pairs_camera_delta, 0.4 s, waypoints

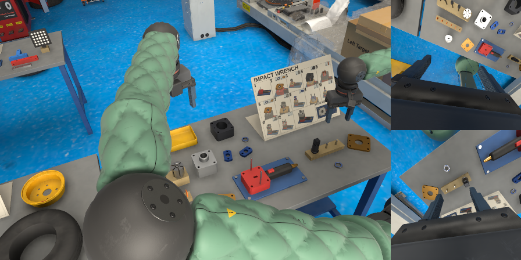R 535 -44 1168, 9 74 67, -99 11 1, 63. L -60 -53 866, 9 74 67, 85 -41 33, 110. Camera 1035, -9 -74 -67

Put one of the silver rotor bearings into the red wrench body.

R: position x=+53 y=+131 z=+80 rotation rx=+1.1 ry=+8.9 rz=+8.4 grip=-9 | L: position x=+0 y=+0 z=+0 rotation rx=+0.0 ry=-0.1 rz=+0.0
